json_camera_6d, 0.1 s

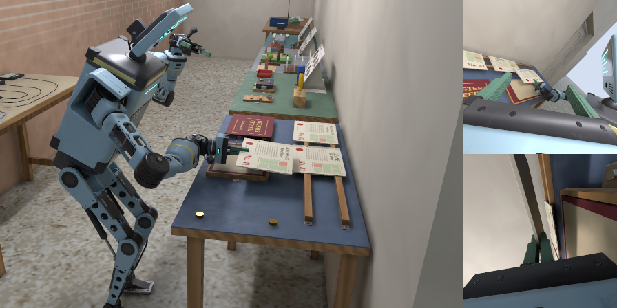R 57 -10 1800, 99 11 0, -11 92 39, 5. L -152 -493 2158, 57 40 -72, -73 -16 -67, 110. Base. Camera 778, 4 -92 -39
{"right": {"position": [0.057, -0.010, 1.800], "rotation": [-0.043, 0.383, -0.923, -0.106, 0.917, 0.385], "gripper": 0.005}, "left": {"position": [-0.152, -0.493, 2.158], "rotation": [0.384, -0.902, -0.196, -0.728, -0.165, -0.665], "gripper": 0.110}, "base": [0.000, 0.000, 0.000]}

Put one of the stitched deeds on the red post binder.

{"right": {"position": [0.024, -0.025, 1.843], "rotation": [-0.037, 0.383, -0.923, -0.099, 0.918, 0.385], "gripper": 0.000}, "left": {"position": [-0.153, -0.493, 2.158], "rotation": [0.383, -0.903, -0.196, -0.728, -0.164, -0.665], "gripper": 0.110}, "base": [0.000, 0.000, 0.000]}
